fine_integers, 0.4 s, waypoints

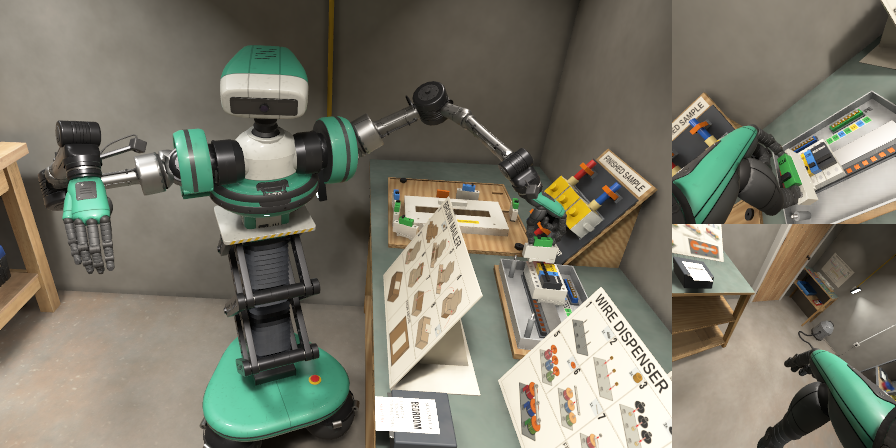R 432 -407 309, 0 0 -100, 100 0 0, 96, tips 15 -12 123, 21 106 124, 4 106 125, -13 107 122, -28 104 102. L 515 601 184, 1 -1 -100, -43 -90 0, 25, tips 16 -19 124, 15 -73 125, 7 -45 62, -10 -43 56, -22 -42 51. Base. Camera 1331 -296 826, -81 32 -49, 36 93 3
43180,-40693,30936,-22208,-22207,4,9600,1496,-1204,12306,2111,10565,12424,396,10633,12532,-1254,10668,12163,-2813,10436,10223,51481,60108,18448,30567,-6924,168,2508,1565,-1917,12434,1534,-7342,12531,663,-4508,6246,-1041,-4253,5597,-2189,-4180,5087,0,0,0

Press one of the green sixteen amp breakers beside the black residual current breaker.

43051,-40681,30980,-22215,-22215,-1,9600,1492,-1200,12307,2112,10562,12425,393,10631,12533,-1256,10666,12164,-2815,10434,10224,51359,60140,18538,30575,-6920,200,966,1657,-3912,12033,1777,-5438,12118,665,-4511,6238,-1065,-4238,5588,-2130,-4126,5146,605,-249,-766
